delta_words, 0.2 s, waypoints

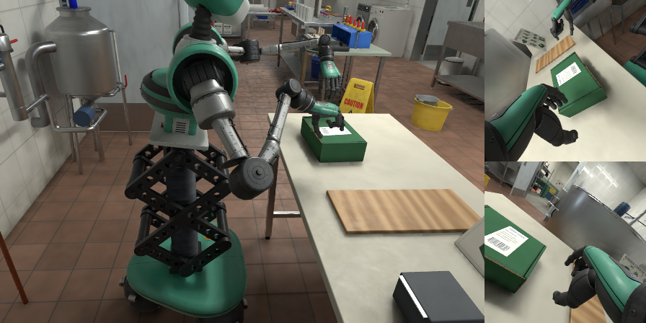R 313 467 1057, 34 94 5, 93 -35 12, 39, tips 15 10 124, 15 85 125, 6 44 74, -10 41 66, -21 39 60. L 369 463 1442, -1 100 0, -19 0 98, 60, tips 15 -9 124, 21 -84 126, 4 -85 126, -12 -85 121, -27 -87 109. Base. Camera 1402, 2 49 87, 100 -3 0

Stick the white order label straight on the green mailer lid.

done
